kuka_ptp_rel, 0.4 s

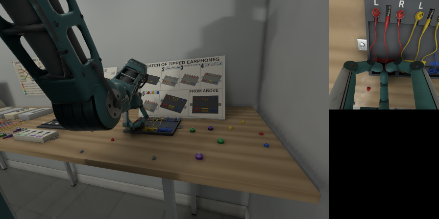R joints -68 14 93 32 -82 129, 184 409 11, 0 0 -100, 52 -85 0, 9, tips 0 -13 137, 11 6 136, -12 7 138. Torso joints 685. Base. Camera 195 -172 255, 20 93 -30, 97 -24 -10

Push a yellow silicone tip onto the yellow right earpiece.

PTP_REL {A1 -0.05, A2 0.21, A3 1.59, A4 -0.13, A5 -1.50, A6 0.98}
GRIP(9.4)
SET_thumb({thumb_x 0.0, thumb_y 0.4, thumb_z -1.3})
SET_middle({middle_x 0.9, middle_y -0.4, middle_z -1.6})
